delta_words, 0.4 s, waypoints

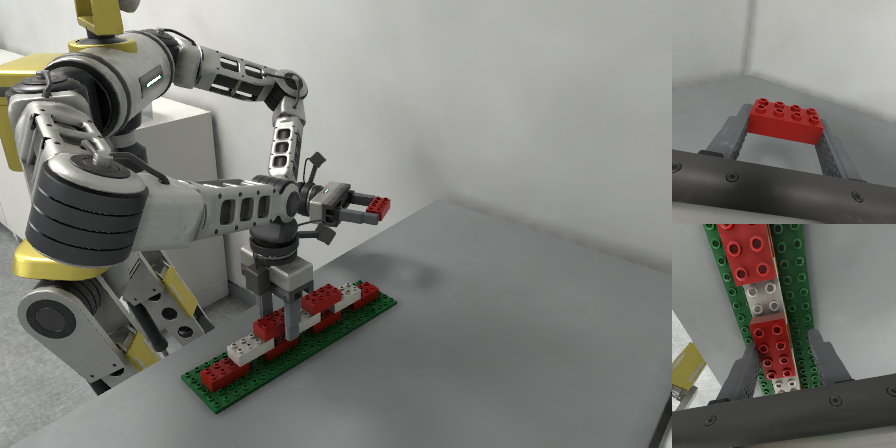R -82 508 655, 1 100 0, 71 0 -70, 50. L 85 445 924, 94 0 -34, -34 0 -94, 63. Base. Camera 570, 1 46 89, 100 -1 0

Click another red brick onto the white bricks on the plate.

R right 7 up 23 away 11 tipaway 0 L right 0 close 10 B500500500
